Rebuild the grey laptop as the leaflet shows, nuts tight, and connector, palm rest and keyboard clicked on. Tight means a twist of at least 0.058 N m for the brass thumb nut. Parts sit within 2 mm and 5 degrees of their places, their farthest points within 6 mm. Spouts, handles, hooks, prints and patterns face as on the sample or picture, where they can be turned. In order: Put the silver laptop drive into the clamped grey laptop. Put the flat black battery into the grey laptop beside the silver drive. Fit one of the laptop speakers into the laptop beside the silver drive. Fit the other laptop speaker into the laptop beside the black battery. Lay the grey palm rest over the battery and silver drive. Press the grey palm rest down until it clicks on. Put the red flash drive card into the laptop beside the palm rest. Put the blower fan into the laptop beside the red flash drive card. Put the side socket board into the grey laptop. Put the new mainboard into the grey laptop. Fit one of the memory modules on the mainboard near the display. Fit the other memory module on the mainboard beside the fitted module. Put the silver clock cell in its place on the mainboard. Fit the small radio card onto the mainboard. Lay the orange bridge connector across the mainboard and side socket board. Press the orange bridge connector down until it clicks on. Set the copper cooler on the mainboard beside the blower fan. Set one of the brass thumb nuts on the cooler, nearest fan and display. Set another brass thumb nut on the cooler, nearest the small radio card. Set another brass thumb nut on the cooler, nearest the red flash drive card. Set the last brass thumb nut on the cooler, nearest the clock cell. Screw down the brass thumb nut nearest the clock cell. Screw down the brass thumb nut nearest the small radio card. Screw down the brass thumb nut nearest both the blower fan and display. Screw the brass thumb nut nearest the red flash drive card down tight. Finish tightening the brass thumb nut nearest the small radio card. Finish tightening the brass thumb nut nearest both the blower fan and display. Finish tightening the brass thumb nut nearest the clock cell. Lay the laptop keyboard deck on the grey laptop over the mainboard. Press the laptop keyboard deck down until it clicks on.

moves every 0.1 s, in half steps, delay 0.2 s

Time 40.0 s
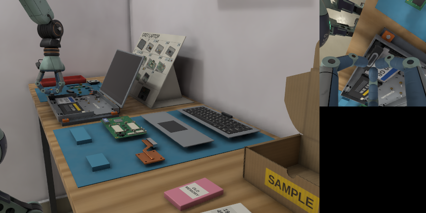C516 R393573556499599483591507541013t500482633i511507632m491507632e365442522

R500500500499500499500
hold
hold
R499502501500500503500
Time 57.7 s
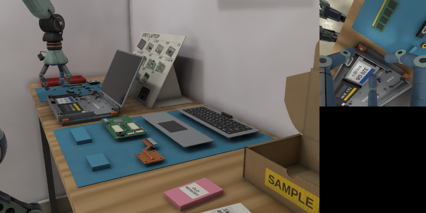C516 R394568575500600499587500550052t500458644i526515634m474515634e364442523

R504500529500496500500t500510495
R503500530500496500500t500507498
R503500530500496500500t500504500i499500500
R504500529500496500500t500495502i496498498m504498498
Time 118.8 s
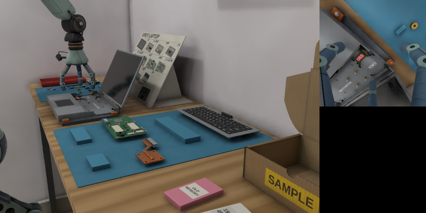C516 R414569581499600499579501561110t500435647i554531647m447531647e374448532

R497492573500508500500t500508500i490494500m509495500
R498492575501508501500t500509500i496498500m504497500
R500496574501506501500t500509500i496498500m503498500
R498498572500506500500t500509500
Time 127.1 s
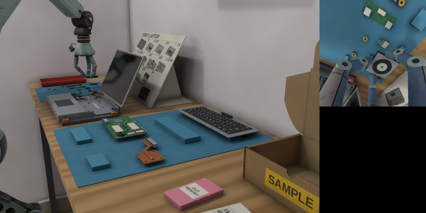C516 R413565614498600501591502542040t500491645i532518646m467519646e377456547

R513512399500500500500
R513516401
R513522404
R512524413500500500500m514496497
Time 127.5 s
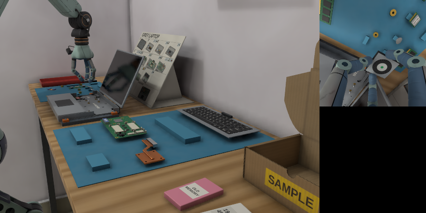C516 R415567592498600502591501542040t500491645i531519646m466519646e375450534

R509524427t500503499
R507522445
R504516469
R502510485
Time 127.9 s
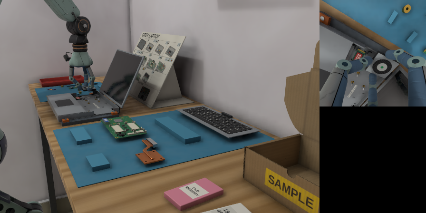C516 R418572574498600502591501542040t500491645i531519646m466519646e375448529

R500506494
hold
hold
hold
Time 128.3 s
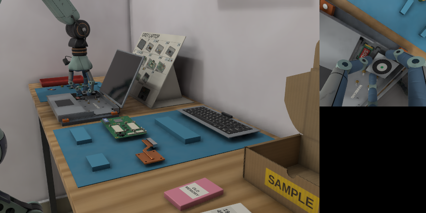C516 R418574571498600502591501542040t500491646i531519646m466519646e376448528

R500502500500498497500
R500506500
R499508501
R500510503m515496496
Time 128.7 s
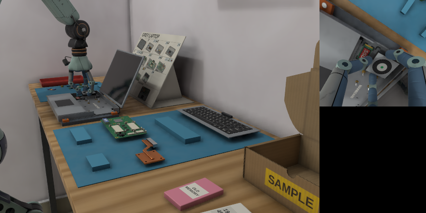C516 R418575571499600502590500543040t500491646i531519646m466519646e376448529

R500510500
R500508500
R500506500t500502499m514497497
R500506500
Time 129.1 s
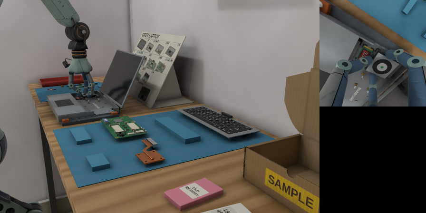C516 R418577571499600502590500543040t500491646i531519646m467519646e377449530

R500500500
hold
hold
hold
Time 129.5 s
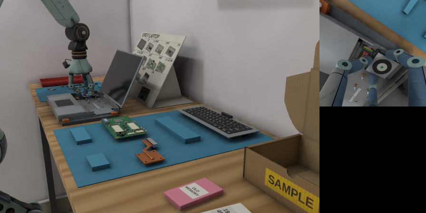C516 R418577571499600502590500543041t500490646i531519646m467519646e377449530

Rm515497496
hold
Ri488496497m513496497
Rt500501500i495498499m506499499
R500498500t500499500i500501500m499500500
Rt500497500i502502500m498501500
R500496500t500495500i503503500m496502500
Rt500479500i511507500m489507500
R500496500t500471501i513507500m487508500
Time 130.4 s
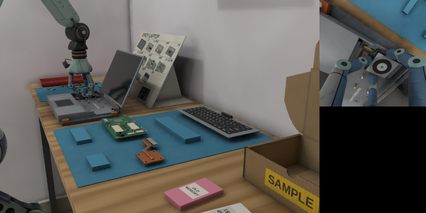C516 R418577571499600502590500543046t500487646i534520647m464520646e377449530

R500494500t500476500i507503500m493504500
R500492500t500487500i499499500m501500500
R499486499499498499500t500493500i494496500m506497500
R499478499t500493501i494496500m508496500
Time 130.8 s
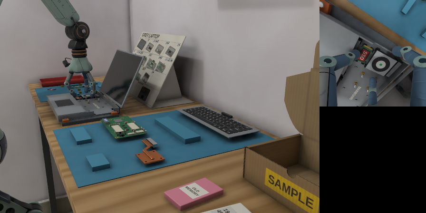C516 R419575571500600502590500543078t500462646i543525647m454526647e376448529

R499476499497500500500t500494501m506496500
R500478500i498499500
R500486500t500501500
hold
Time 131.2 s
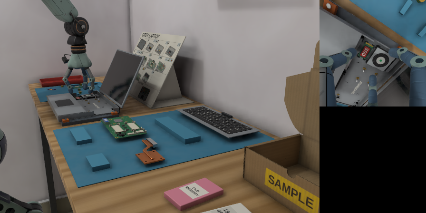C516 R418570571500600500590500544072t500455647i538522647m462522647e374446527

R500500500
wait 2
Rt500497501i503502501m498502501
Rt500486503i512507503m488507503
Rt500475502i524514502m477514502
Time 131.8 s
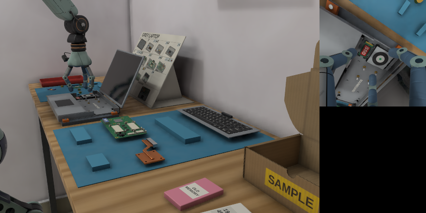C516 R418570571500600500590500544072t500456647i538522647m462522647e373446527

Rt500471499i528516499m472516499
Rt500476497i522512497m478512497
Rt500485497m488507497
hold
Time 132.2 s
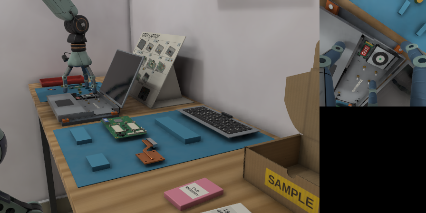C516 R418570571500600500590500544137t500424648i567538648m434538648e373446527

Ri501501499
hold
hold
R500500503500498500500t500501500
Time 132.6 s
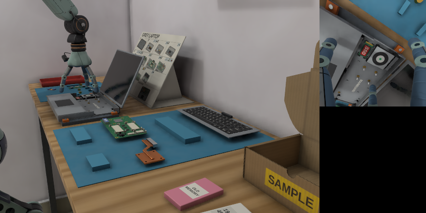C516 R418570571500600500590500544142t500417646i571541647m429541647e373446527

R497498508500494500500t500503500i498499500m502499500
R494498517500490500500t500513500i489494500m510494500
R492498524500486500500m510494500
R489498532500480500500t500510500i490495500m509494500
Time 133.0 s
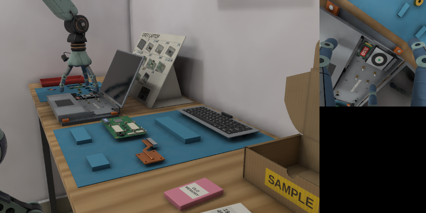C516 R418570573500600500588500547138t500423647i567538647m433539647e373446527

R486498538500476500500t500507500i491495500m509495500
R484496542500472500500t500505500i490494500m510495500
R485496540500474500500t500505500i491494500m510495500
R485496540500474500500t500506500i490494500m510494500
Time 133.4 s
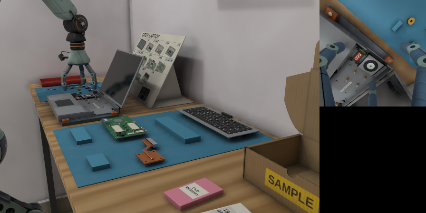C516 R415569581500600500578500562110t500435647i554531647m446531647e373447531

R485498540500474500500t500507500i490494500m510494500
R484496542501474501500t500508500i490494500m510494500
R484496542501474501500t500509500i490494495m510494496
R485498540500474500500t500509500i490494491m510494492
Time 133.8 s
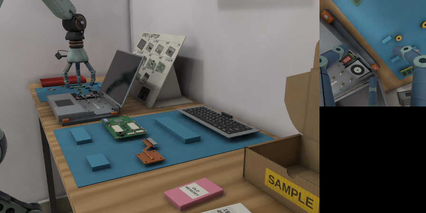C516 R411568590500600500564500577087t500443647i542524647m458525647e374449535

R485498540500474500500t500508500i489494487m511494487
R484500542500472500500t500511495i496498494m506496492
R485500540501474501500t500512491i496498494m503498494
R484500542501474501500t500512489i498499497m502499497
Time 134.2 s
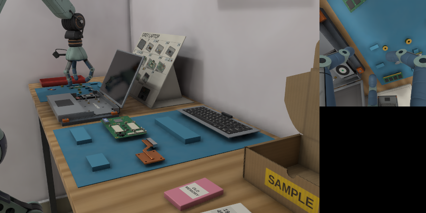C516 R408568599500600499547500588059t500455646i529517635m471517635e374451539

R484500542500474500500t500510493i498499499m501499499
R487500542501474499500t500505501i496498498m505497498
R485500540501474499500t500497503i499500500m501500500
R484500542500472500500t500500498
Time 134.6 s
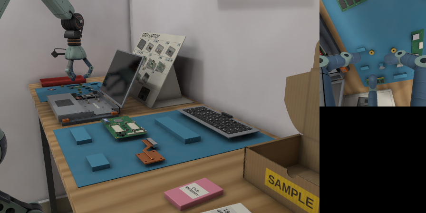C516 R404568608500600500529500596046t500468636i527515633m473515633e374453545

R484502542500472500500t500501497i499499500m501500500
R485508540501474501500t500499498i501500500m499500500
R485510540501474501500t500501497
R487512539500474500500
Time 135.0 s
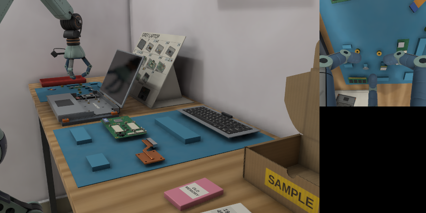C516 R401569617500600500508500600045t500467635i526515633m474515633e373457550

R488512541500474500500
R492514542500474500500
R497516541500474500500
R498516540500474500500
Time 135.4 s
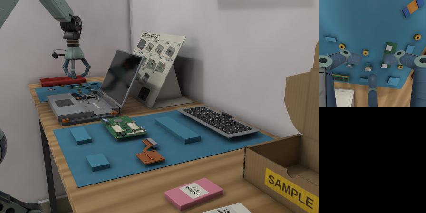C516 R399571626500600500488500599046t500469633i527515633m473515633e374461557

R501514543501472501500
R502514541501474501500
R504516540501474499500
R503516536501478499500
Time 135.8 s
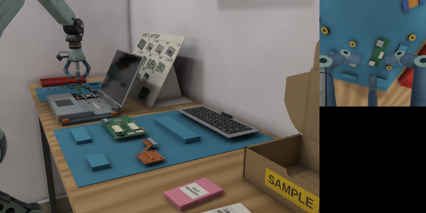C516 R399575635500600500468500595046t500469633i527515633m473515633e374468564

R502514528500484500500
R502512520500488500500
R501510510500492500500
R500506506
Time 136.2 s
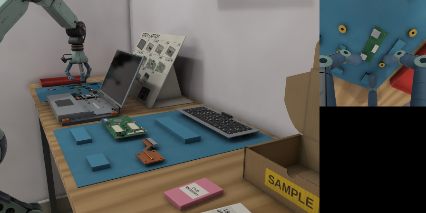C516 R399578642500600499456501590046t500469633i527515633m473515633e375473569

hold
R500500500
hold
hold
R497502497
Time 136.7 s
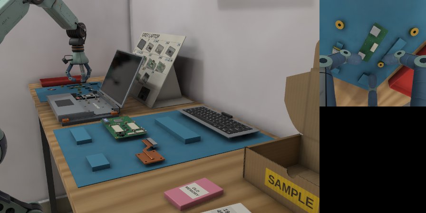C516 R399579642500600500454500589046t500469633i527515633m473515633e375474570

R495506491
R489512485
R485516481
R487518482503502500500
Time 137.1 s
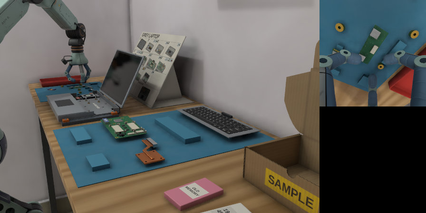C516 R398580640500600500454500589046t500469633i527515633m473515633e375473569

R492518488
R496516493
R497512497
R500506500
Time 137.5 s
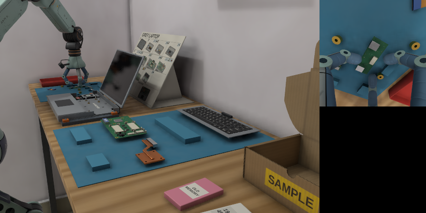C516 R396584638500600501455499589046t500469633i527515633m473515633e374472568

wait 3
R500500500
R500502500
hold
R500502500t500501500i498499500m502499500
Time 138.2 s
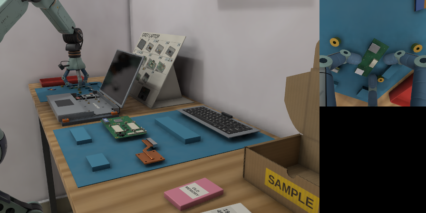C516 R396585638500600501455499589046t500469633i527515633m473515633e375472568

Rt500504500i496498500m505498500
hold
Rt500504500i496497500m504497500
Rt500505500i496497500m504497500
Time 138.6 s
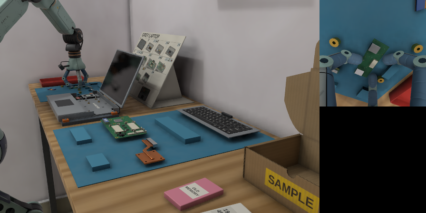C516 R396585638500600501455499589039t500472633i524514633m477514633e375472568

Rt500501500i496497500m500499500
R500502500i495497499
Rt500502499i499498499m502498499
Rt500503498i498498498m504497498
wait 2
R500498500i499497499m501497499
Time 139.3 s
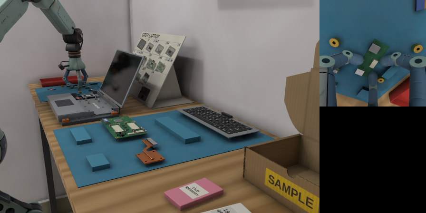C516 R396585638500600501455499589035t500472633i520513633m480513633e375472568

R500494497
R505482490
R509470481
R516464464
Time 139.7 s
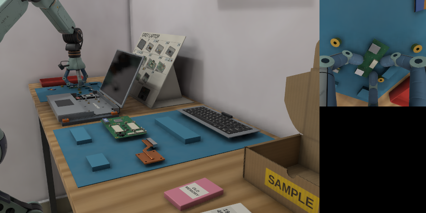C516 R396583637500600501455499589034t500472633i520513632m480513632e374471567

R522462447
R531466428
R538474417
R541486411497502500500
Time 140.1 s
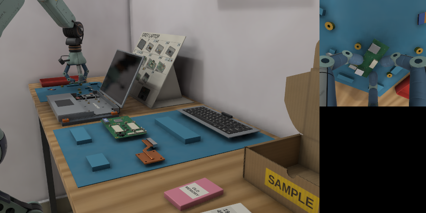C516 R401575626500600501455499589034t500472633i520513632m480513632e375463558

R542496407
R541500406
R542500404500500500500
R542500404
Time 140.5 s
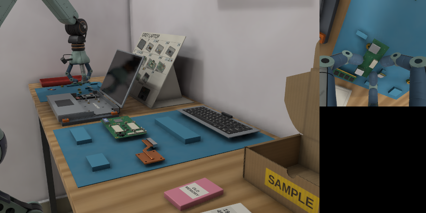C516 R410574605500600501456500590034t500472633i520513632m480513632e377456546

R542500404
R542500407
R541500406499502501500
R542500407
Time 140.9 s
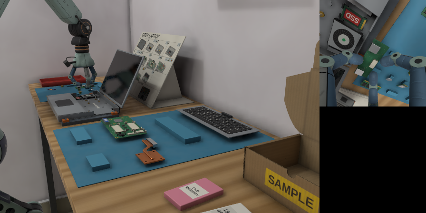C516 R420574584500600501456499590034t500472633i520513632m480513632e378451535

R542500407
R542500407
R542500404
R542500407499502499500t500504498i500497499m500497499
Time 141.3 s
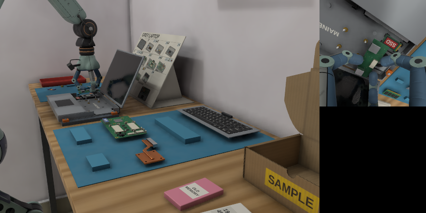C516 R429574564500600501457499590034t500472633i520513632m480513632e379449527

R541500408
R541500408
R542502407
R542506410
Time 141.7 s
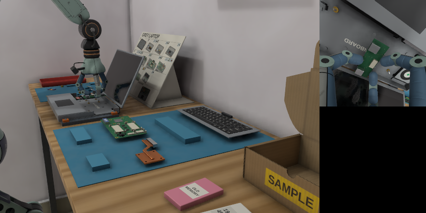C516 R438574543500600501457499590034t500471633i520513632m480512632e381448521

R539510415500500500500
R530512435
R521514451
R514512471
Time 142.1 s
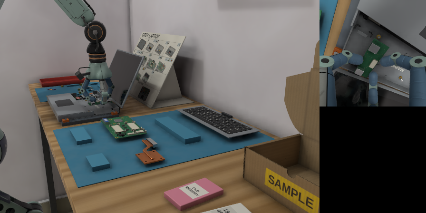C516 R446576525500600502457498590034t500471633i520512632m480512632e386450516

R506510486
R502506496
hold
hold
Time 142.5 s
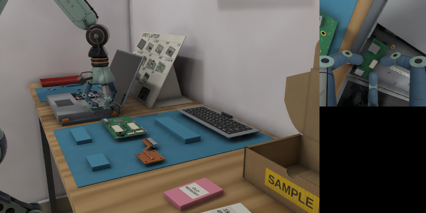C516 R448578521500600501457499590034t500471633i520512632m480512632e389451515

R500500500499502499500
R503502500497502497500
R503506500497500497500
R503510500496500498500
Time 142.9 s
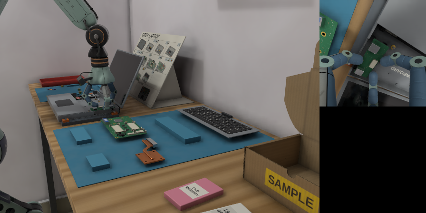C516 R448578521501600500458500591034t500471633i520512632m480512632e388451515

R503510500496500498500
R503508500
R500506500
R500498500i498498499m501498499
